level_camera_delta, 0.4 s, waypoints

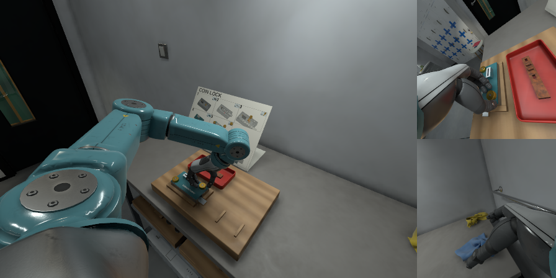R 443 344 -104, -15 53 83, 97 -6 22, 96, tips 15 -12 123, 21 106 124, 4 106 125. L -20 483 442, 0 100 0, 98 0 -19, 28, tips 15 -25 124, 24 -69 125, 7 -69 125. Base. Head 55 34. Camera 571, 0 55 83, 100 0 0

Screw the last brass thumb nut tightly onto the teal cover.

R500500500 L499500500500404500499t500500500i500499500m500500500 E500500
